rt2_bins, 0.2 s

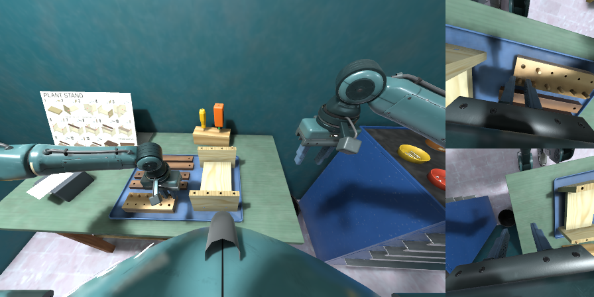R 377 -237 249, 1 0 -100, -1 100 0, 46. L 373 191 58, 1 -1 -100, 3 100 -1, 19. Base. Head 0 45. Camera 111 0 560, 71 0 -71, 0 -100 0

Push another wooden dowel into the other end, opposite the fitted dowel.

0 128 128 128 128 128 128 149 128 128 128 128 128 128 255 128 128 128 128 128
